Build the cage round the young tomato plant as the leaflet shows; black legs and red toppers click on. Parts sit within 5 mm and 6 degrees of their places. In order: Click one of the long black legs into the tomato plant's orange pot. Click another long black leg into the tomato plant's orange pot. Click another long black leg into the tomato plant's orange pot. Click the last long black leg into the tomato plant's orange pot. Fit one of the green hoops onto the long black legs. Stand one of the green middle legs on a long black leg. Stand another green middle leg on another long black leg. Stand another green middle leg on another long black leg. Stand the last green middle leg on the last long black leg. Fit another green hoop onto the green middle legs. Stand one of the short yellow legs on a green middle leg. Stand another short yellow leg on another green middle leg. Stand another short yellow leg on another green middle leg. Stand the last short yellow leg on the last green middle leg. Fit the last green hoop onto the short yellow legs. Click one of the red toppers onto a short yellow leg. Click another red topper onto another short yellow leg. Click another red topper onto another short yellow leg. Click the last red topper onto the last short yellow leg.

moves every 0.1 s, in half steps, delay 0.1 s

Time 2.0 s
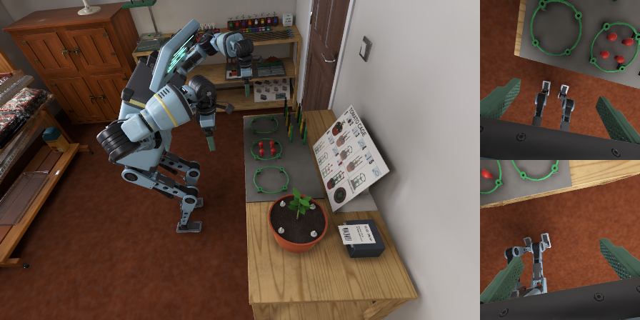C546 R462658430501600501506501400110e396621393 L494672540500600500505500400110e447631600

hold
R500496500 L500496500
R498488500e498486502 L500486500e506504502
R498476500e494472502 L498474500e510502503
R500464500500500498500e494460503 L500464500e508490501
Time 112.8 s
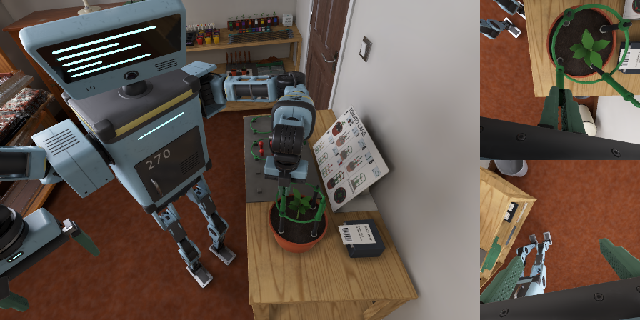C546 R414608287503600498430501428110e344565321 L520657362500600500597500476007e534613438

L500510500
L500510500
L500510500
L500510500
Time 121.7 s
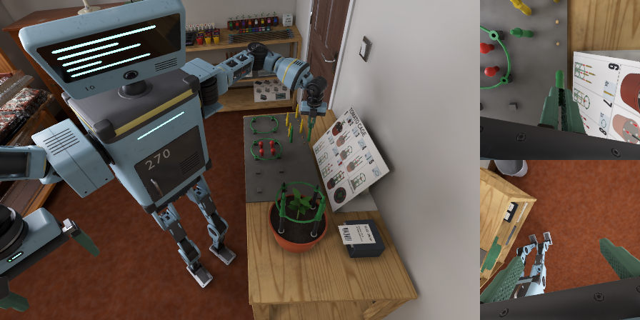C546 R414608287503600498430501428110e344565321 L571697485500600500597500476006e510624529

L508454400
L504454402
L502454402
L502452402
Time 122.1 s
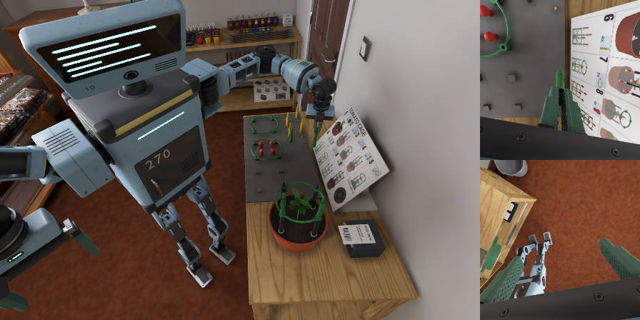C546 R414608287503600498430501428110e344565321 L572688466500600500597500476006e517624522

L498452402
L496454401
L492454403e541488437
L488452403e537482435
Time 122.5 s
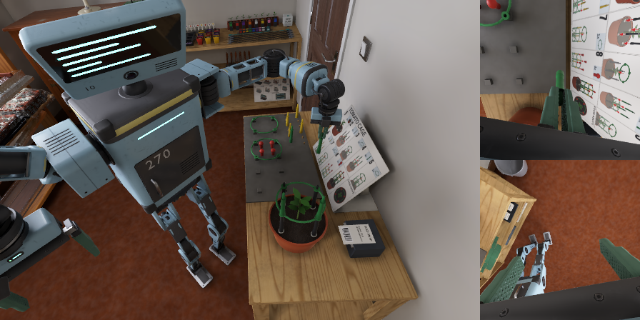C546 R414608287503600498430501428110e344565321 L571676442500600500597500476006e528623507

L486452403
L482454404
L478454404
L474454406
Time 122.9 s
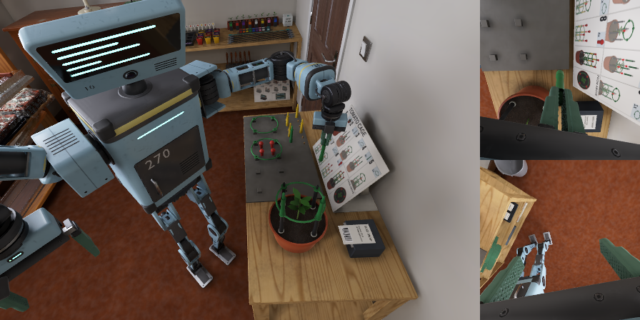C546 R414608287503600498430501428110e344565321 L567667424500600500597500476006e534620496

L472452405
L471454407
L471456409e512472421
L471460413
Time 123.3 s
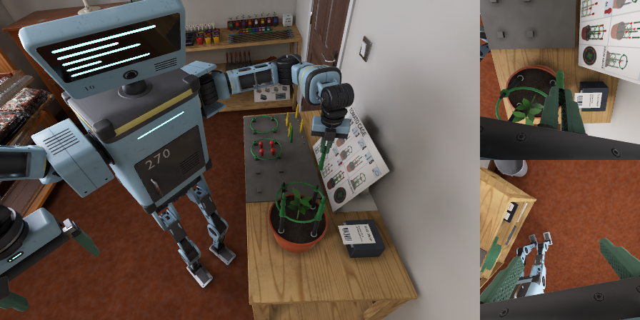C546 R414608287503600498430501428110e344565321 L560656401500600500597500476006e539614474

L474470422
L479482436
L487502459
L494514477
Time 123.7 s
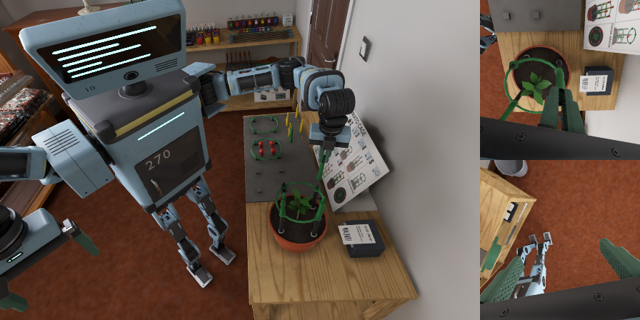C546 R414608287503600498430501428110e344565321 L555652388500600500597500476006e539612463

L497512490
hold
L500502500
hold
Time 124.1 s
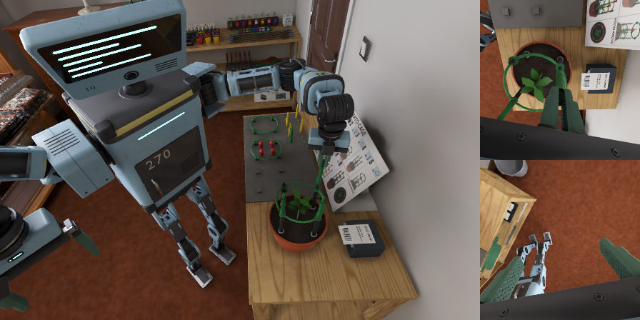C546 R414608287503600498430501428110e344565321 L554654386500600500597500476006e539612460

hold
hold
L502500498
L502504498
L502504498
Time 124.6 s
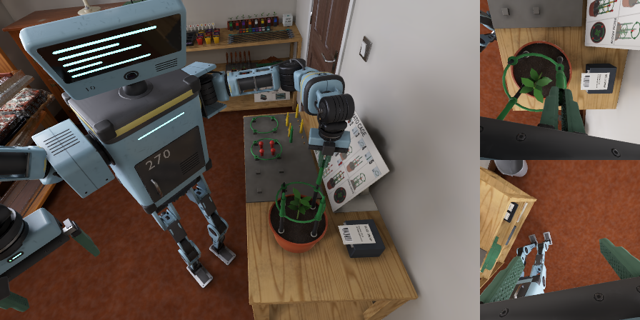C546 R414608287503600498430501428110e344565321 L555654385500600500597500476006e539613460

hold
hold
L500500500
L500504500
L498508502
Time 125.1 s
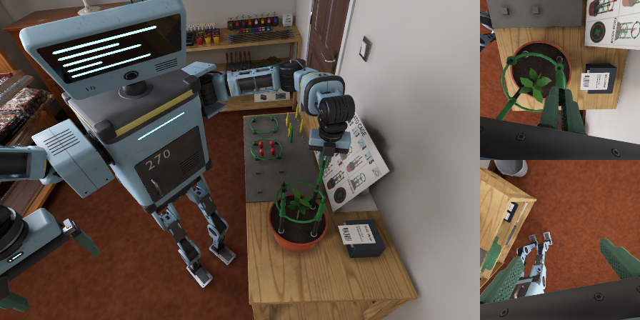C546 R414608287503600498430501428110e344565321 L555655385500600500597500476006e539613460

L498510504
L498510504
L500510502
L500510500
